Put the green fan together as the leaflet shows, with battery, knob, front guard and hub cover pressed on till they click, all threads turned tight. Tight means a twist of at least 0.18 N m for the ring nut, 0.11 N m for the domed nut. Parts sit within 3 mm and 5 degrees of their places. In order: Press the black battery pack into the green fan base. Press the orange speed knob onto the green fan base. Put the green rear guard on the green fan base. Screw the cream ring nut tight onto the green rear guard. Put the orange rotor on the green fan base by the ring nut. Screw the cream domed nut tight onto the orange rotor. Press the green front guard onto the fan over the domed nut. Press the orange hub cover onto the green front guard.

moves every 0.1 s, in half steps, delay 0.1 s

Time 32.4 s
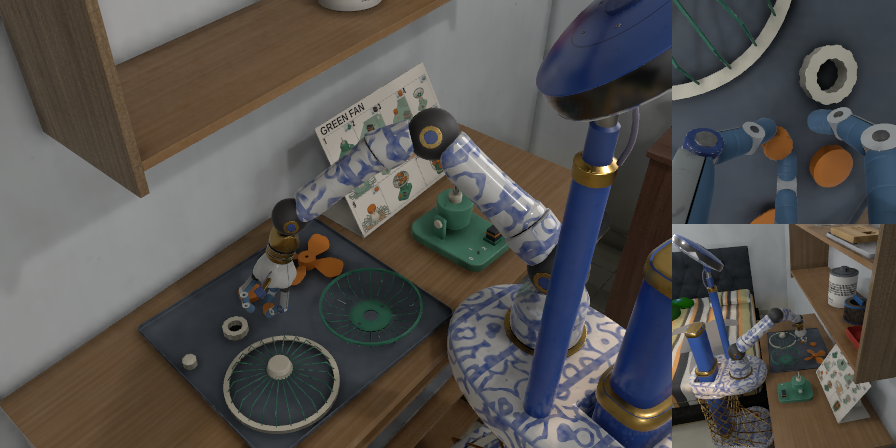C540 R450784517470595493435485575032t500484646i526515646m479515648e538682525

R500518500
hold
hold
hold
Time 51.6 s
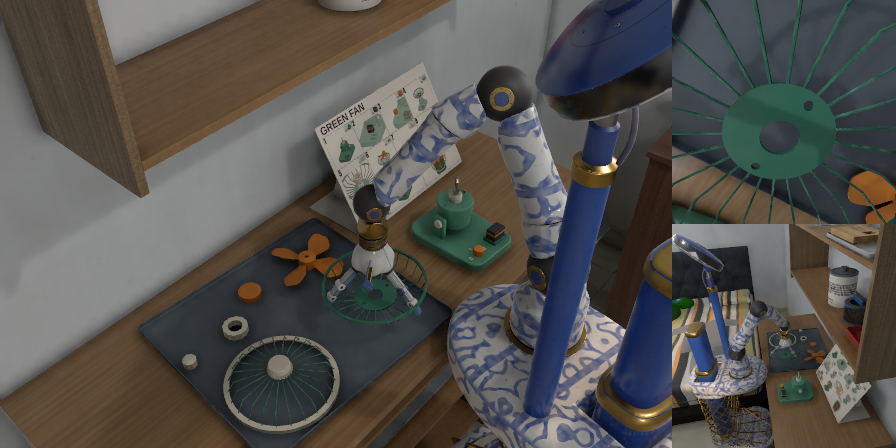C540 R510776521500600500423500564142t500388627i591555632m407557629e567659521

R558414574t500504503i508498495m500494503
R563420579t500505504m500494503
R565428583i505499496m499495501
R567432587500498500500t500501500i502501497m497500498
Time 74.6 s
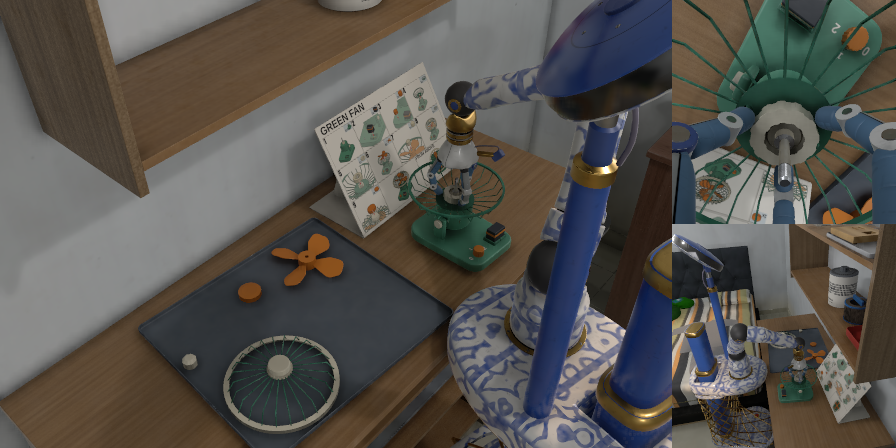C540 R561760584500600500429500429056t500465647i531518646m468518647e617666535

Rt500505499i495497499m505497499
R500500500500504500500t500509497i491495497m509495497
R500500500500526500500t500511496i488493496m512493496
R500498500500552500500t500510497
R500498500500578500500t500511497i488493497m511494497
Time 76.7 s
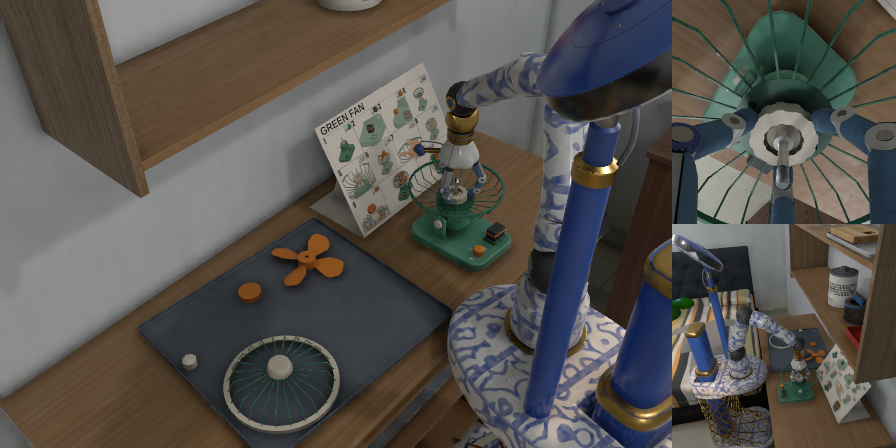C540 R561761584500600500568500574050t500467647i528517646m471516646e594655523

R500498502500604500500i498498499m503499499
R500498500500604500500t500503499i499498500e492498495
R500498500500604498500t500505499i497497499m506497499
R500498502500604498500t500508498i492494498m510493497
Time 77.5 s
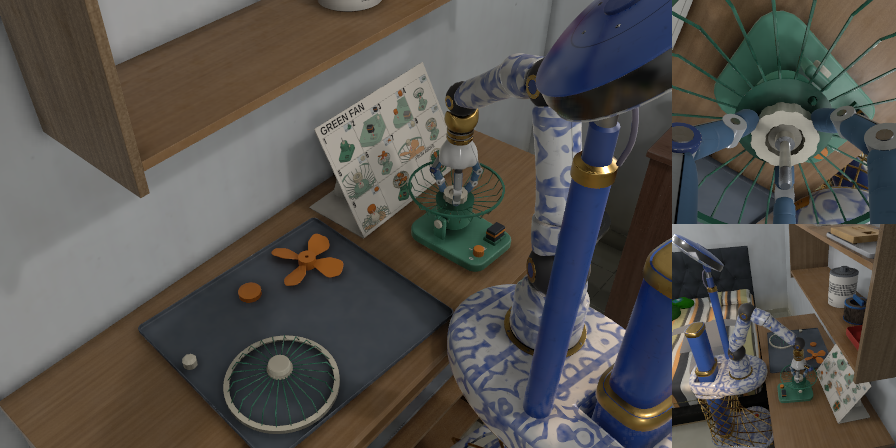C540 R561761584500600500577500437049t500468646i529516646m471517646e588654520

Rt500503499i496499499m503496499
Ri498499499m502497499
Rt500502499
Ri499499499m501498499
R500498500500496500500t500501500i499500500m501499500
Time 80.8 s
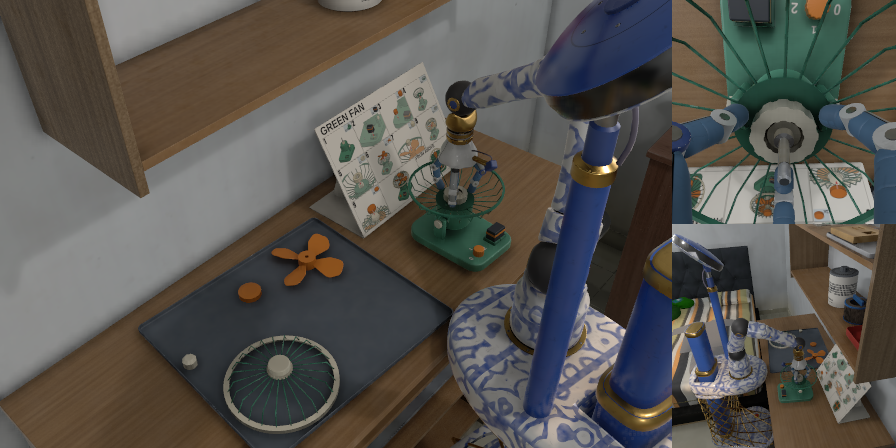C540 R561760584500600500407500464065t500459647i535521647m464521647e613663532

R500500502500434500500
R500500500500462500500
hold
hold
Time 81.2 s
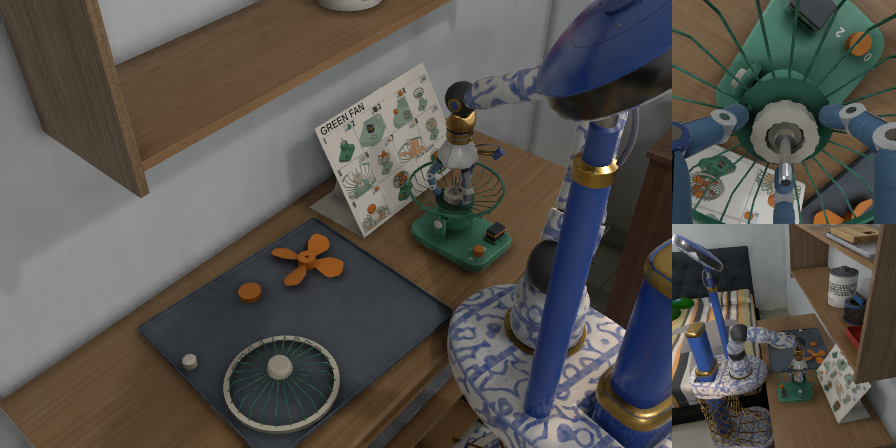C540 R561760584500600500435500424065t500459647i535521647m464521647e618667536

Rt500503500i498498500m503498500
Rt500505500i496497500m505497500
Rt500505500
Rt500505500i495497500m505497500
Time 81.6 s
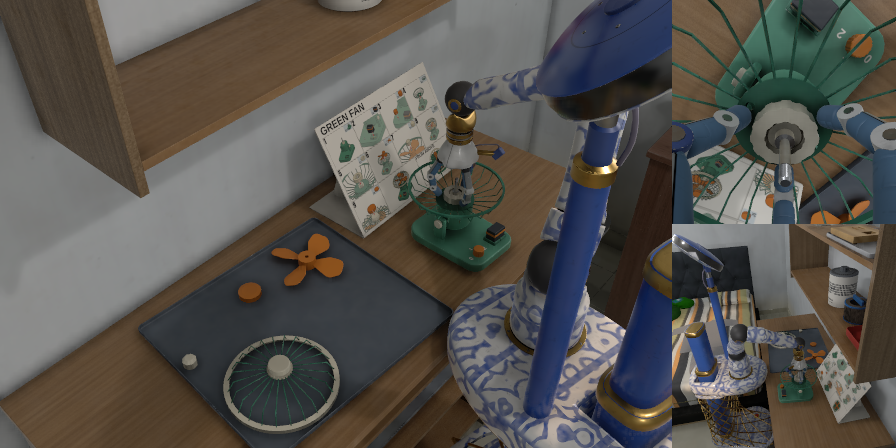C540 R561760584500600500436500423059t500463647i533519647m467519647e618667536

Rt500503499i496498499m505497499
Rt500507498i492495497m509495497
Rt500510497i488493496m512493496
Ri487492496m512493496
R500498500500504500500
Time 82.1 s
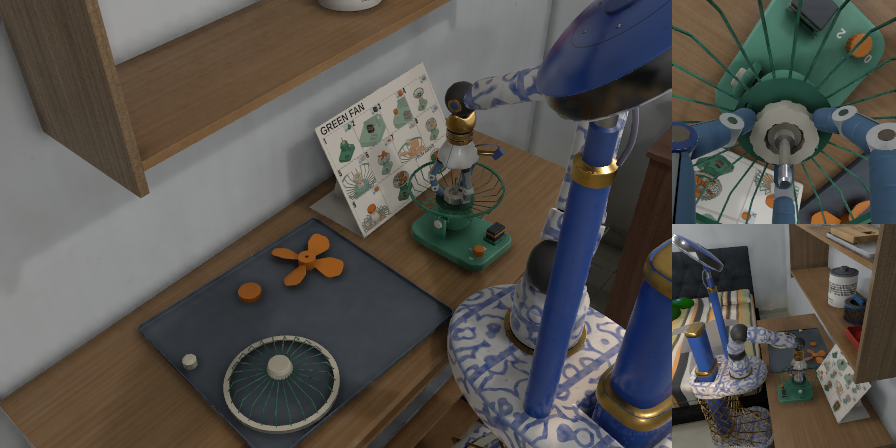C540 R561760584500600500435500424050t500467646i529517646m472516646e618667536

R500498500500526500500
R500498500500554500500i488493496
R500498500500580500500
R500498500500596500500
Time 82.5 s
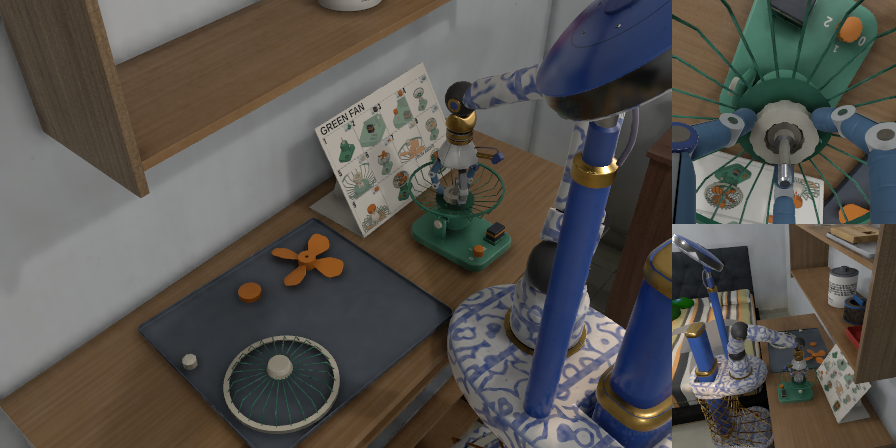C540 R561760584500600500417500444050t500467646i529516646m472516646e616665534

R500498500500604500500e468480480
R500498500500606498500
R500498500502606498500
R500498500502606498500e470484482
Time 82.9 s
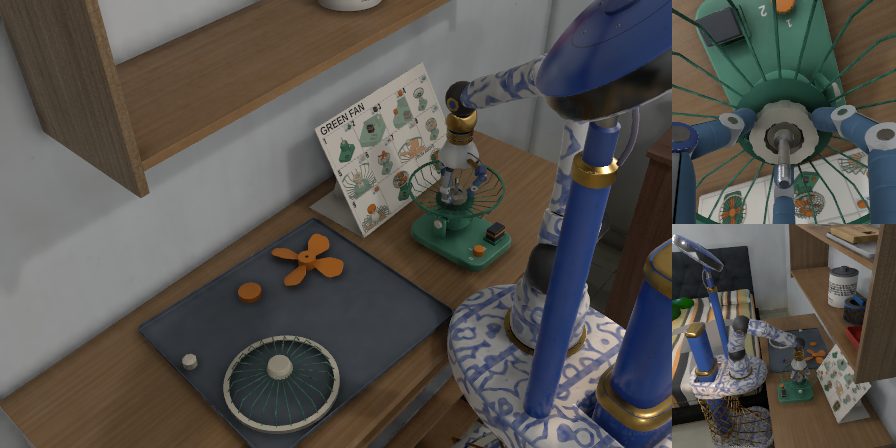C540 R561761584500600500402500518050t500466646i529516646m472516646e608661530

R500498500500608500500
R500498500500608500500
R500496500502606500500
R500498500502606500500
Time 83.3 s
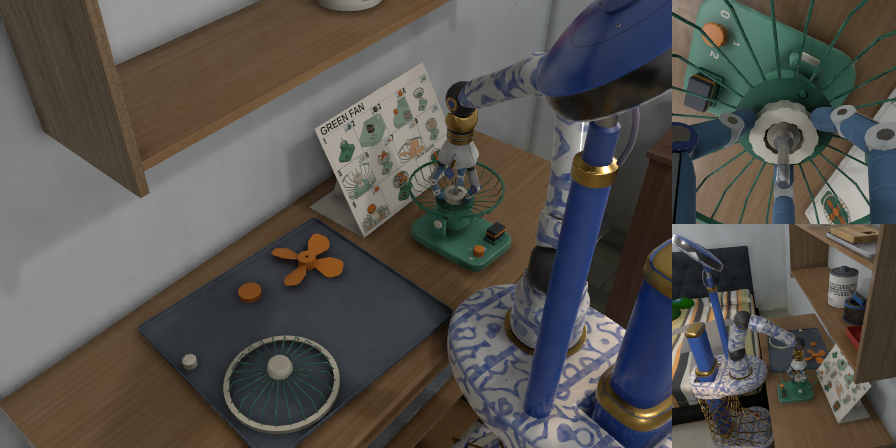C540 R561761584500600500445500584050t500466646i529516646m472516646e602658527

R500498500500606498500e481494491
R498496500500606498500
R498496500500606500500
R498496500502606500500
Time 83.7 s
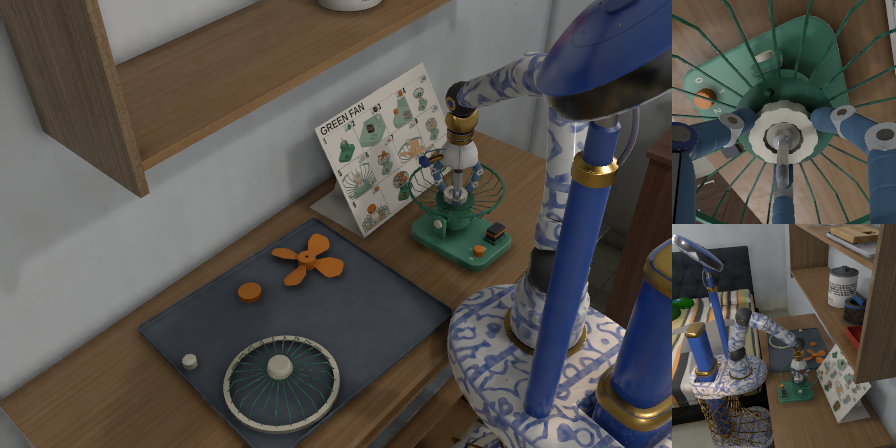C540 R561761584500600500521500598050t500466646i529516646m472516647e597656524

R498498500500606498500
R498498500500606498500
R498496502502606500500e489496493
R500496500502606500500
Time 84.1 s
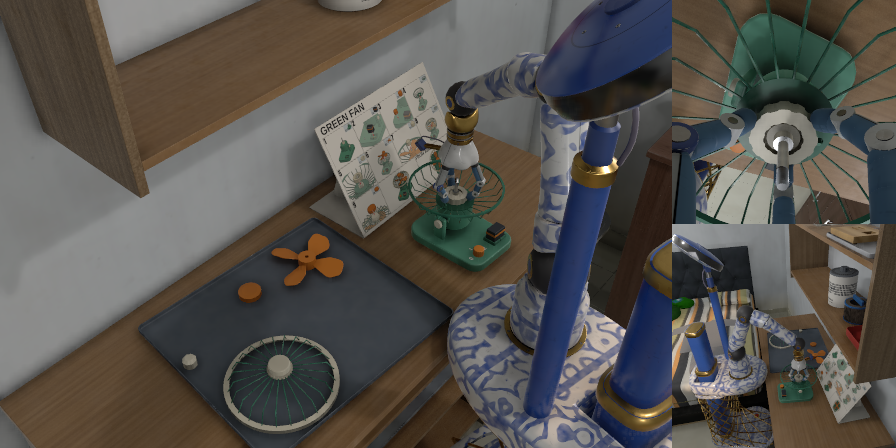C540 R561761584500600500585500553050t500467646i528516646m471516647e593655523

R500498500500606500500i490495497m513492495
R498498502500606498500
R498496502500606498500
R500496500500604498500t500507498m511492496
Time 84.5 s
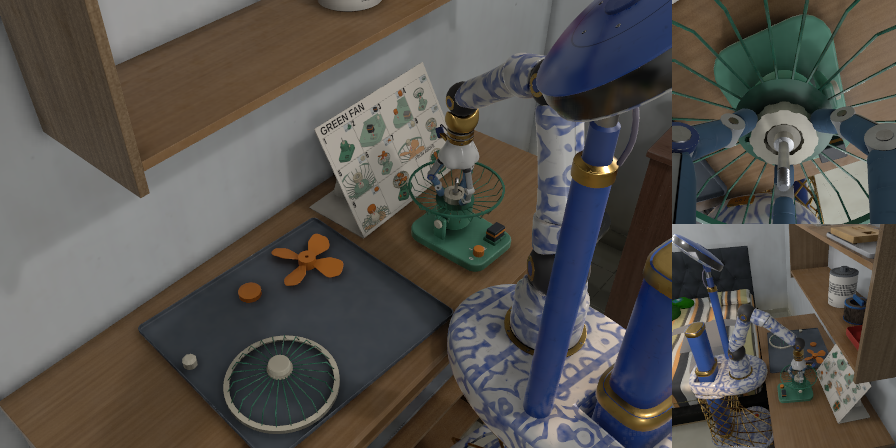C540 R561761584500600500597500476050t500467646i528517646m471517647e590655522

R500496500500588500500
R500496500500568500500i491495497m510492496
R500496502500538500500t500506498
Rm510493496
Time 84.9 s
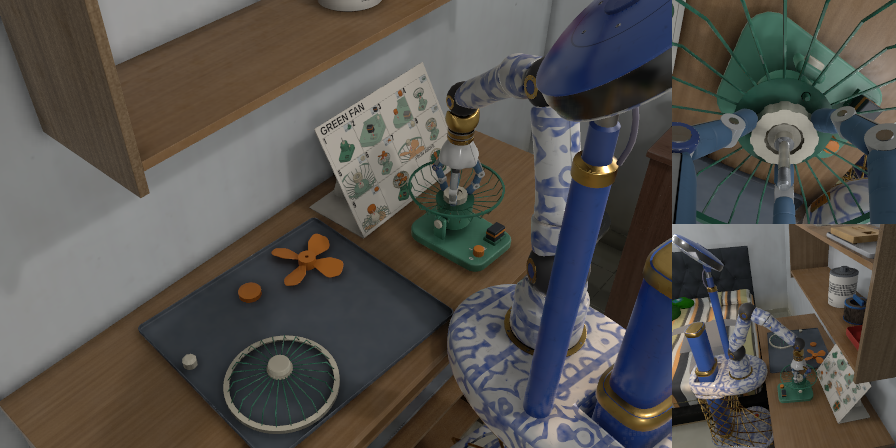C540 R561761584499600500567500426050t500467646i528517646m471517647e587654520

hold
R500498500500500498500m511492496
hold
Rt500507498i490494496m512492495
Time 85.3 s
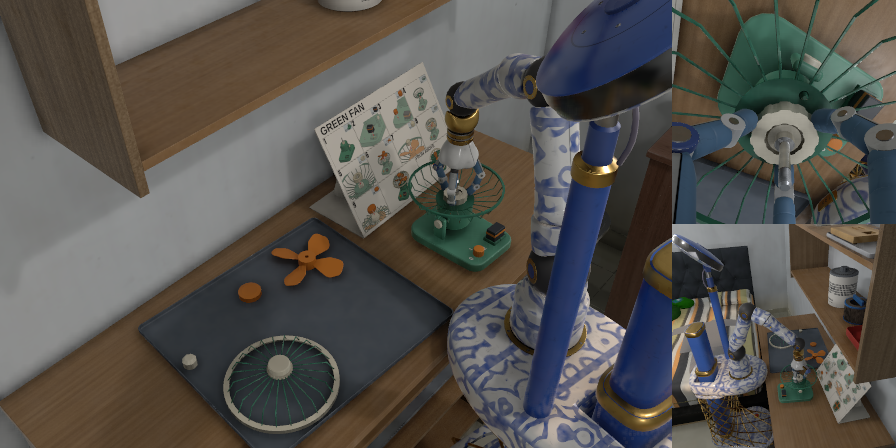C540 R561761584500600500565500424050t500467646i528517646m471517647e587654520

Rt500505499i492496498m509494497
R500496500500496500500t500502499i497499499m503498499
R500496500500492500500t500499500i501500500m499500500
R500498500500488500500t500499500i501500500m499501500
R500498500500482500500t500498500i502500500m499501500e510500503
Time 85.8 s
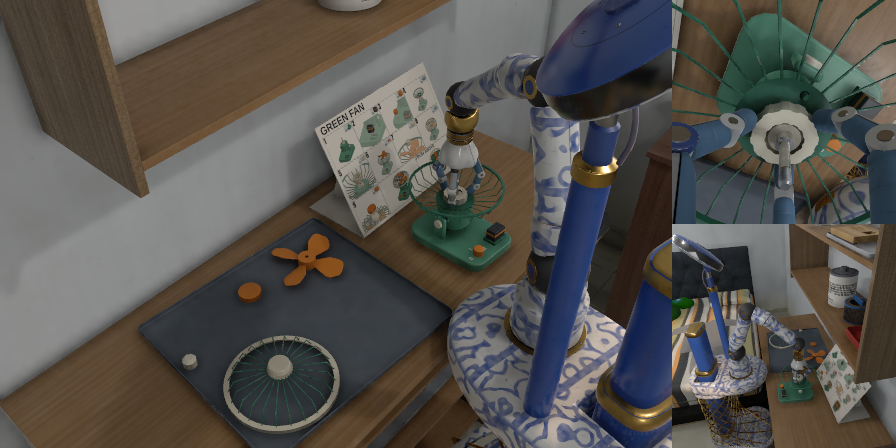C540 R561761584500600500568500426052t500467646i529518647m470517647e587654520

R500498500500462500500t500497500i502501500m498501500
R500500500500442502500t500494500i505502500m495503500
R500500500500418502500
R500500500500400500500m497502500
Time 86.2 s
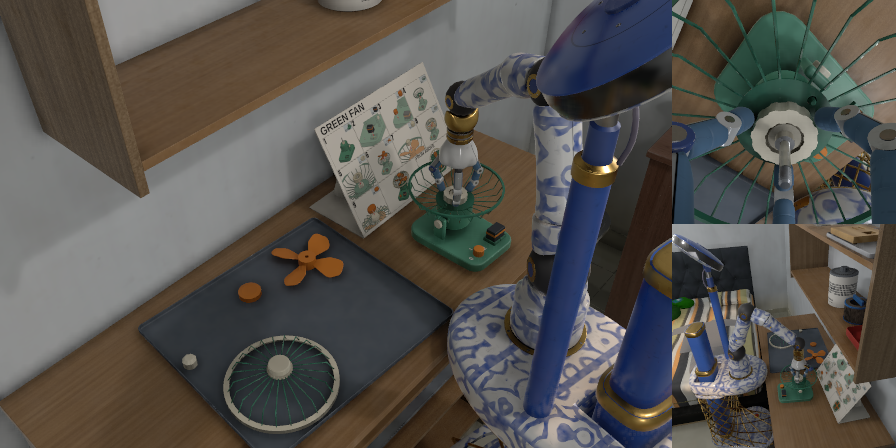C540 R561760584500600500585500448058t500463646i532519647m467519647e589654521

R500500500500394500500
R500500500500392500500
R500498500498392500500e519504509
R500498500498392500500
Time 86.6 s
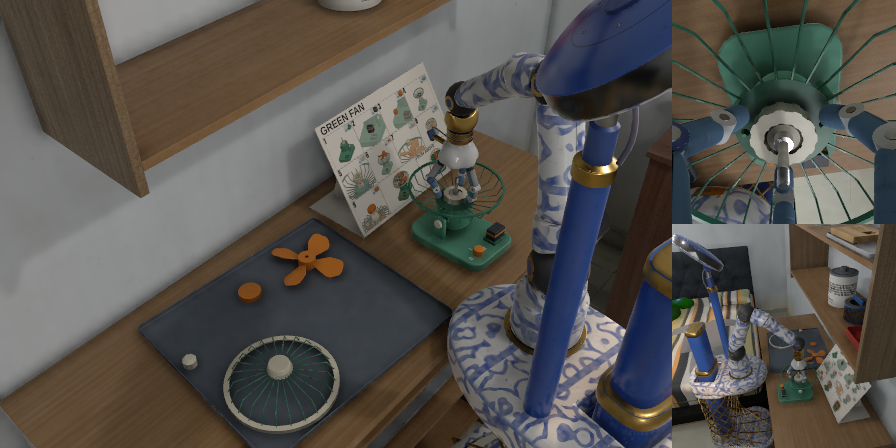C540 R561761584500600501598500522065t500460646i535520647m465520647e591655522

R502500500498392502500
R500500500500390502500
R500500500500390502500
R500500500500392500500e523506510
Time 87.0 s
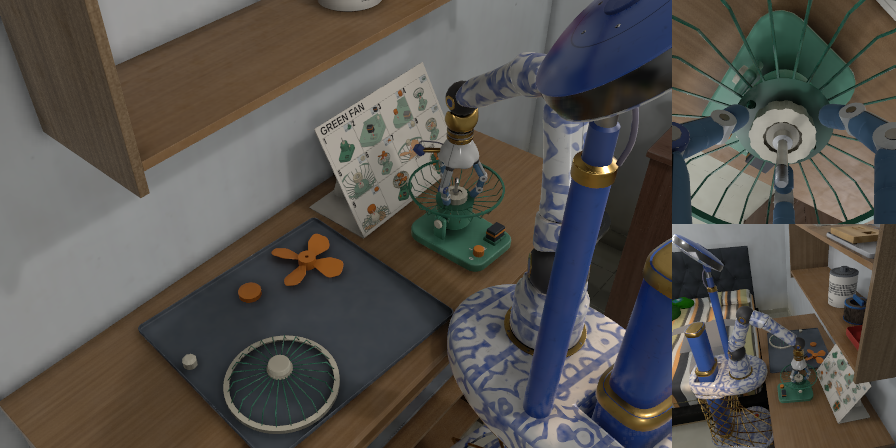C540 R561760584500600500551500586065t500460646i535520647m465520647e595655523

R500500500500392500500
R500500500498392500500
R500500498498392500500
R500500500498392502500e527508514
